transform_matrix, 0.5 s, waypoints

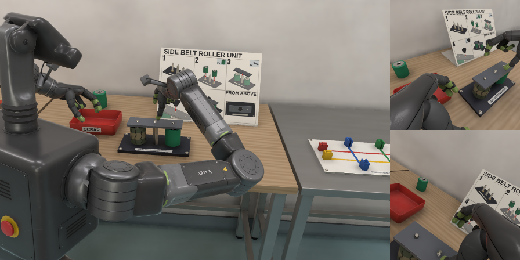R 536 -37 145, 8 35 -93, 81 53 27, 65, tips 15 7 124, 23 87 126, 6 87 125, -10 40 66, -21 39 60. L 403 148 137, 4 -62 -79, -100 -6 0, 67, tips 14 -6 124, 24 -88 125, 7 -88 125, -10 -41 66, -21 -39 59. Base. Camera -345 -558 643, 80 34 -49, 42 -91 5
right matrix: -0.585 0.807 0.082 0.536 0.775 0.526 0.351 -0.037 0.239 0.269 -0.933 0.145; gripper: 0.065; thumb: 0.015 0.007 0.124; index: 0.023 0.087 0.126; middle: 0.006 0.087 0.125; ring: -0.010 0.040 0.066; little: -0.021 0.039 0.060
left matrix: 0.047 -0.998 0.041 0.403 -0.784 -0.062 -0.618 0.148 0.619 -0.003 -0.785 0.137; gripper: 0.067; thumb: 0.014 -0.006 0.124; index: 0.024 -0.088 0.125; middle: 0.007 -0.088 0.125; ring: -0.010 -0.041 0.066; little: -0.021 -0.039 0.059
base: 0.000 0.000 0.000

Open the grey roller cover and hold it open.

right matrix: -0.465 0.885 0.011 0.525 0.879 0.460 0.122 -0.030 0.103 0.066 -0.992 0.144; index: 0.023 0.086 0.125; ring: -0.011 0.040 0.066
left matrix: 0.047 -0.998 0.041 0.403 -0.783 -0.062 -0.618 0.148 0.620 -0.003 -0.785 0.137; thumb: 0.015 -0.006 0.124; ring: -0.010 -0.040 0.066
